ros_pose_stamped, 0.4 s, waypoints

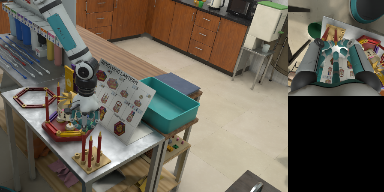R 341 -451 1014, 0 0 -100, 66 75 0, 24, tips 0 -20 147, 19 -6 147, 12 17 146, -12 16 147, -19 -6 147. Base. Camera -258 -1159 1715, 70 51 -50, 65 -75 14
pose: {position: {x: 0.3406, y: -0.4513, z: 1.0145}, orientation: {x: -0.354, y: -0.935, z: -0.001, w: 0.001}}
gripper: {position: 0.0242}
thumb: {thumb_x: 0.0000, thumb_y: -0.0203, thumb_z: 0.1467}
index: {index_x: 0.0190, index_y: -0.0063, index_z: 0.1470}
middle: {middle_x: 0.0119, middle_y: 0.0165, middle_z: 0.1462}
ring: {ring_x: -0.0117, ring_y: 0.0157, ring_z: 0.1469}
little: {little_x: -0.0189, little_y: -0.0065, little_z: 0.1468}
base: {forward: 0.0000, left: 0.0000, turn_left: 0.000}

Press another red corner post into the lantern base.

pose: {position: {x: 0.3406, y: -0.4513, z: 0.9995}, orientation: {x: -0.358, y: -0.934, z: 0.001, w: -0.001}}
index: {index_x: 0.0189, index_y: -0.0063, index_z: 0.1471}
middle: {middle_x: 0.0121, middle_y: 0.0168, middle_z: 0.1466}
ring: {ring_x: -0.0115, ring_y: 0.0157, ring_z: 0.1469}
little: {little_x: -0.0189, little_y: -0.0063, little_z: 0.1460}
base: {forward: -0.0002, left: -0.0003, turn_left: 0.000}
